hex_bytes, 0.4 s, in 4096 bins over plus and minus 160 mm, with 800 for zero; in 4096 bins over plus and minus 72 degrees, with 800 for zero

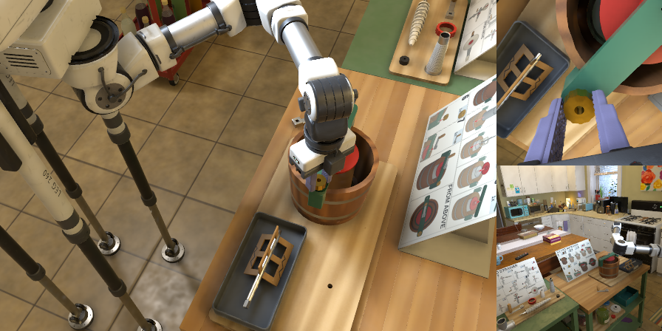R 95 762 516, 0 100 0, 85 0 52, 27. Camera 987, -4 81 59, 100 5 0

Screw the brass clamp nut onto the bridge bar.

80E7FC8067FD802D41FFB
